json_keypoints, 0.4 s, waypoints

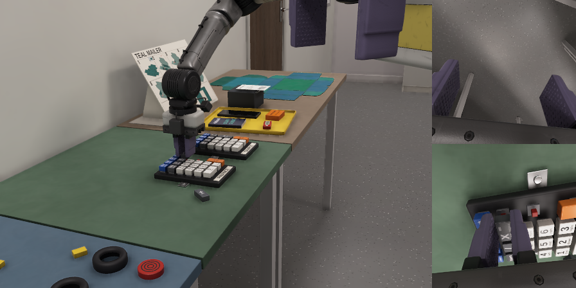R 347 -482 809, 0 0 -100, -70 71 0, 17. L 402 200 1155, 0 0 -100, 0 -100 0, 94. Camera 677 563 1207, -35 -88 -33, -92 38 -4
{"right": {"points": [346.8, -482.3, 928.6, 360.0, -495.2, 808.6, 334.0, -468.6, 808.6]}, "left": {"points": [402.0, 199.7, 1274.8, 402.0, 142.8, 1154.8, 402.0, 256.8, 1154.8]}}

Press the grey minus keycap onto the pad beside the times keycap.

{"right": {"points": [344.0, -480.8, 921.2, 355.0, -491.3, 801.2, 333.8, -469.7, 801.2]}, "left": {"points": [401.7, 199.5, 1274.5, 401.7, 142.5, 1154.5, 401.7, 256.5, 1154.6]}}
